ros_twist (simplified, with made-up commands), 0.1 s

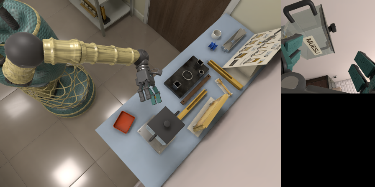R 807 -365 315, 31 -95 1, -52 -16 84, 103. Base. Camera 734 -608 1091, 2 33 -94, 100 8 5

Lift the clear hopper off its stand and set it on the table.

twist: {linear: {x: 0.142, y: 0.068, z: -0.053}, angular: {x: -0.23, y: 0.65, z: 0.17}}
gripper: {position: 0.103}
cmd_vel: {linear: {x: 0.000, y: 0.000}, angular: {z: 0.00}}
